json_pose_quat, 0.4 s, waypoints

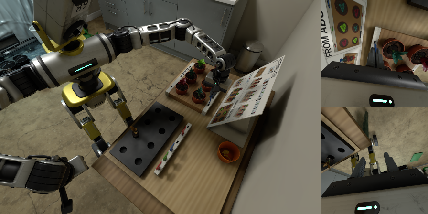R 403 -220 174, -34 2 -94, -6 -100 0, 54. L 462 458 126, 0 0 -100, -96 -26 0, 2. Base. Camera 702 -84 748, -46 38 -81, 64 77 0
{"right": {"position": [0.403, -0.220, 0.174], "rotation": [0.007, -0.984, 0.032, 0.172], "gripper": 0.054}, "left": {"position": [0.462, 0.458, 0.126], "rotation": [0.002, -0.795, 0.607, -0.001], "gripper": 0.002}, "base": [0.000, 0.000, 0.000]}

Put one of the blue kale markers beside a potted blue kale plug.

{"left": {"position": [0.462, 0.458, 0.116], "gripper": 0.000}}
